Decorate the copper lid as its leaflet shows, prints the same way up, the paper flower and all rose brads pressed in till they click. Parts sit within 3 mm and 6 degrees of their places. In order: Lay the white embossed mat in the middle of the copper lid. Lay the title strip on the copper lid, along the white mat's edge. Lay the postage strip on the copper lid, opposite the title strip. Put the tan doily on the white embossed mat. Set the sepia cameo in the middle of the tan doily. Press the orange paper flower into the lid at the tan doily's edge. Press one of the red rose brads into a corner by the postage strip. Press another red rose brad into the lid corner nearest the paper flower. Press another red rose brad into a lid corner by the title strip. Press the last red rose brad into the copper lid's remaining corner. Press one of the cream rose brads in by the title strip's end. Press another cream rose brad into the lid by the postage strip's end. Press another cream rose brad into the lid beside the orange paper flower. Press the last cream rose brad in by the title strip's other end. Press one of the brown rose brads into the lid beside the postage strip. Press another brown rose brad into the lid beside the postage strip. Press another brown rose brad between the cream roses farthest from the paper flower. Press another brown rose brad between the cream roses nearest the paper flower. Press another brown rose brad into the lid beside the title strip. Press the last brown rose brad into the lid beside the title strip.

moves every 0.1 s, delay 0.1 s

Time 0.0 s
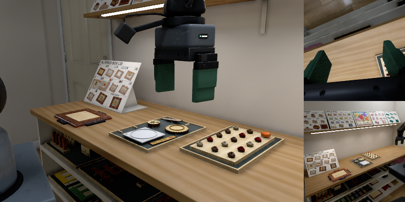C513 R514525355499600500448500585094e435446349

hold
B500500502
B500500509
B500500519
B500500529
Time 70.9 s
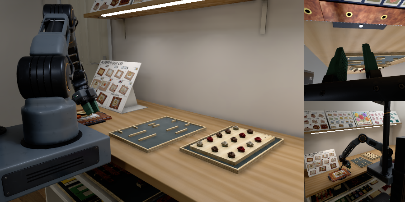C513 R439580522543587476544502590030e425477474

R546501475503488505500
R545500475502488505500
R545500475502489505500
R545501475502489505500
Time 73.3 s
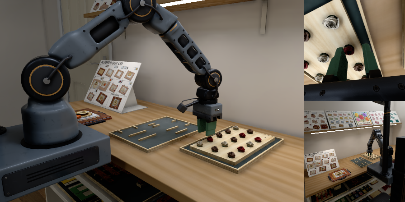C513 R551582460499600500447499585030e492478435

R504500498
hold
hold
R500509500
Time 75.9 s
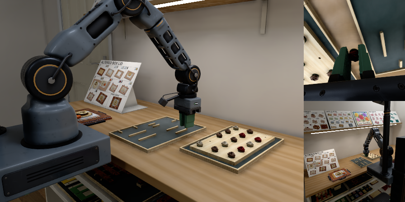C513 R529580479500600500447500584017e480470444

R460500534
R460500533
R460499533
R459499534
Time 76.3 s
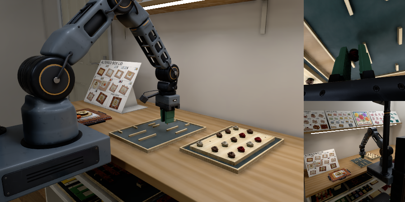C513 R509580495500600499447500585017e471468451

R459500534
R460500534
R460500534
R460500534
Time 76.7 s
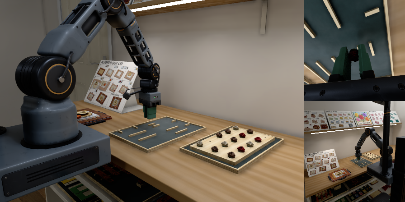C513 R491580509500600499446501584017e463468458

R460500534
R459500534
R459500534
R460500533
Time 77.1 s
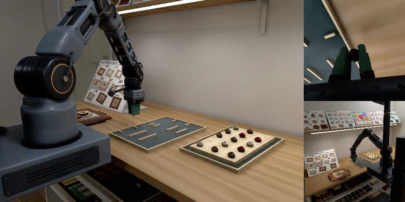C513 R476580522500600499447501585017e454471465

R460500533
R460501534
R460502534500499500500
R460503533
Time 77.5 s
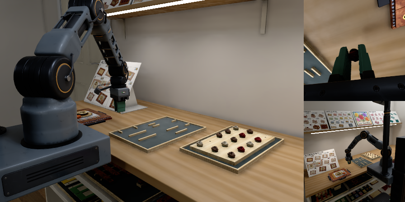C513 R458581536500600499446501584017e445476473

R464503530
R469504526
R477507520
R487511512
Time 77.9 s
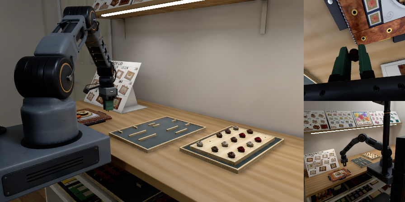C513 R445583547501600499446501584017e439484479

R494510505
hold
hold
R500500500
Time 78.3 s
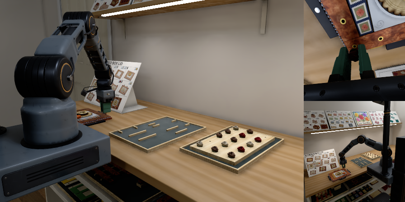C513 R443585548500600499446501584017e438486480

hold
R500502500
R500506500
R500507500
R500506500
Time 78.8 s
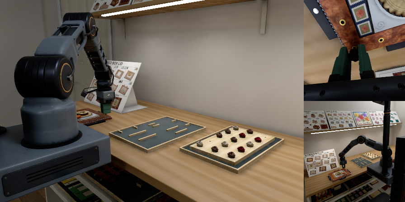C513 R443588548500600499446501584017e438487481

R500506500
R500509500
R500509500
hold
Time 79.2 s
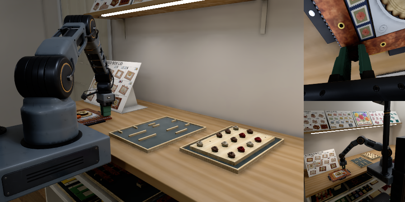C513 R443590548500600499446501584017e438489481

R500503500500500500490
hold
hold
hold
hold
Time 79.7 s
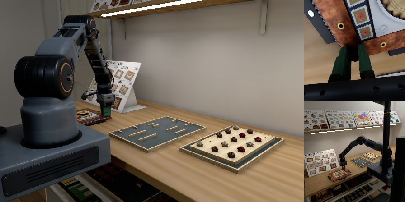C513 R443590548500600499446501584016e438489481

hold
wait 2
R500508499
R500511499
R500511499
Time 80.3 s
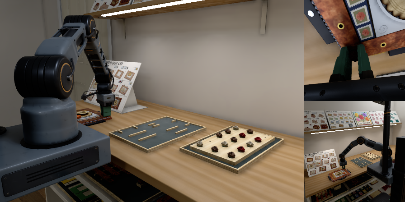C513 R443590548500600500446500584015e438489482

R500511500
hold
hold
R500506500
R500502500499500500515
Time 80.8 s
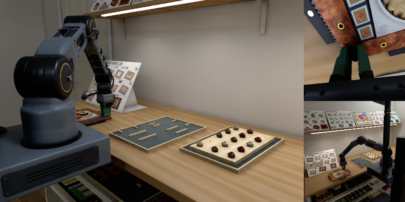C513 R443590548500600500446501584015e438489482

R500501500
hold
R500500500
hold
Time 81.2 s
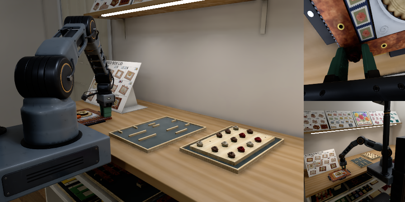C513 R443591548500600499446501584030e438489482

hold
R500498500
R500490500
R502482498
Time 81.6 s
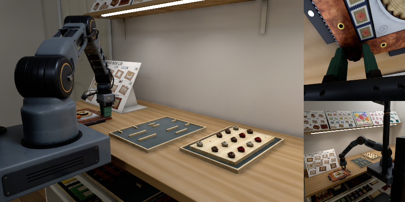C513 R443588549500600499446501584030e438488481

R510482491
R521486482
R531492473
R536497468
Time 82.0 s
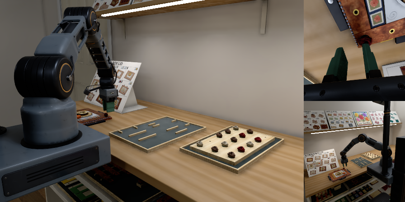C513 R451583542500600499446501584030e442480476

R539500465
R540500465
R540500465
R540500465
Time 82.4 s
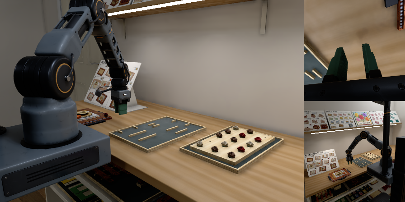C513 R470582525500600499446501584030e450473469

R539500465
R539500465
R539500465
R540500465
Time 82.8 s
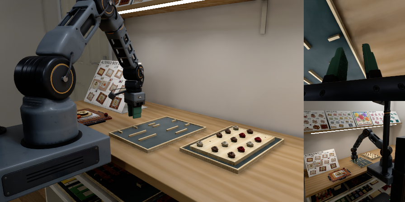C513 R485582512500600499446500584030e459469462

R540500465500501500500
R540500466
R539500466
R539500465
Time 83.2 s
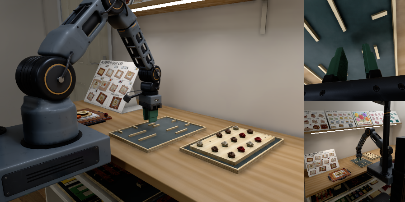C513 R505582495499600500446500584030e468468454

R540500465
R540500465
R539500466
R539500466
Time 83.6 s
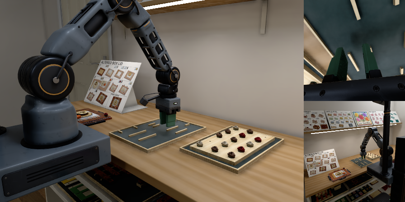C513 R520582482499600500446500584030e477469447

R540500465
R540500465
R540500465
R540500466
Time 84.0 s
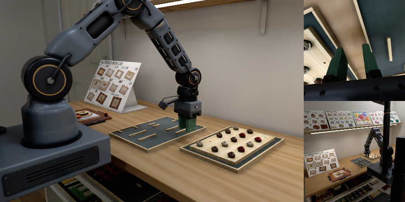C513 R537582468499600500446499584030e485472439

R539500466
R539500465
R540500465
R540500465
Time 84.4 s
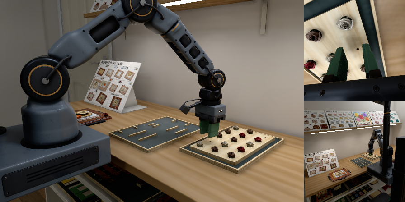C513 R557582451499600500446499584030e493478432

R538500467
R535500469
R529500475
R521500481
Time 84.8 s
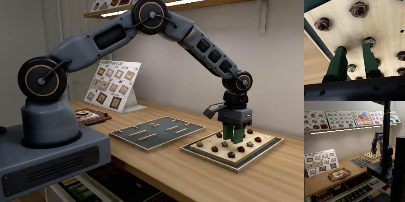C513 R571582439499600500446499584030e500487425

R511500490
hold
hold
hold
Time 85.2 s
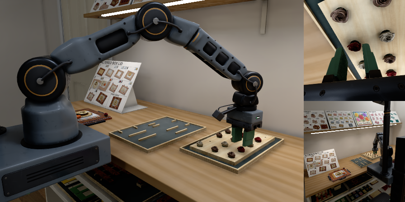C513 R573583437499600500446500584030e502489424

R500500500
R500502500
R500509500
R500516500
R500515500
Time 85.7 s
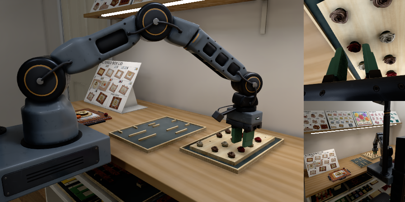C513 R573586437499600500446500584030e503491424

R500511500
R500505500
hold
hold
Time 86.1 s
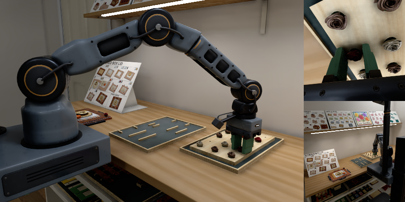C513 R573589437499600500446500584030e503492424

R500500500500500500484
hold
hold
hold
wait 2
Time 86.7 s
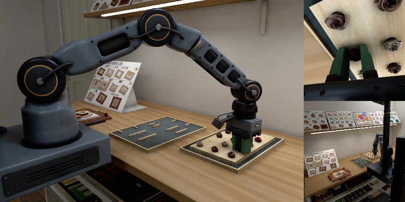C513 R573589437499600500446500584020e503492424

hold
hold
R500498500
R500489500500500500496
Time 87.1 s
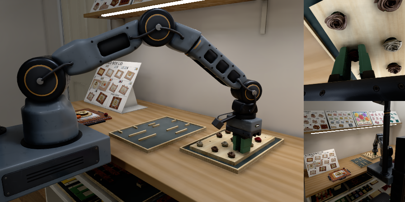C513 R573589437499600500446500584017e503492424

R498480502
R488479507500499500500
R475485514
R464492520500499500500
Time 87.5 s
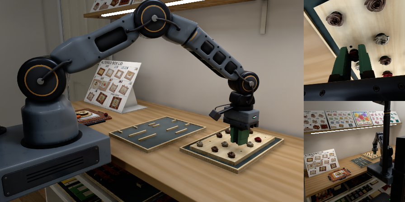C513 R567581440500600500446500584017e499484425

R457497524
R453499526500498501500
R453499526
R453500526500499501500
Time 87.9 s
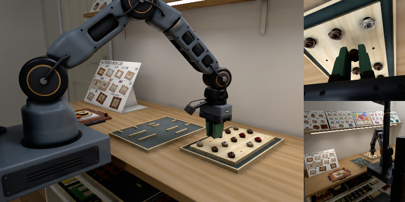C513 R548580451499600500444500583017e489473431

R453500526500498500500
R453500526
R453500526500499501500
R453500526500498501500
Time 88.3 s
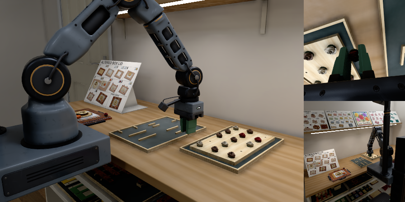C513 R527580462500600499442500582017e479465436

R453499526
R453499526
R453500526501498501500
R453500527
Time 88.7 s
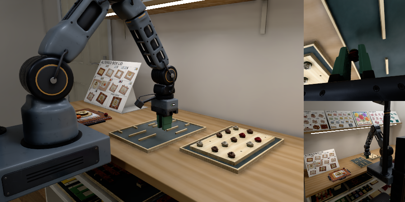C513 R507580473500600499440500580017e469461441

R453500526500498500500
R453500526
R453500527500499501500
R454500527501498501500
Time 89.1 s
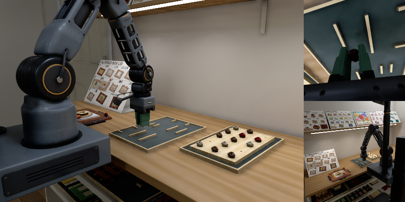C513 R484580485500600499438501579017e459458447

R453500527
R453500527500499501500
R453500527500498501500
R454500527
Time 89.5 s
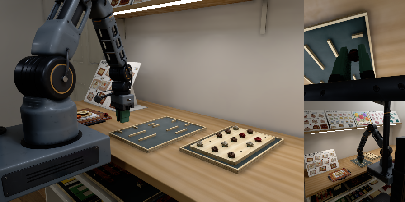C513 R463580496500600499436501577017e449458452

R453500527500499500500
R453501527500498500500
R453501528
R453501527500499501500
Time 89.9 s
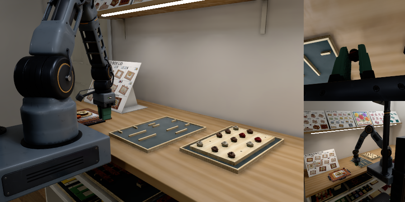C513 R443580506501600499435501576017e439460458

R453501527500498501500
R453502527
R454503527501499501500
R459504524501499501500
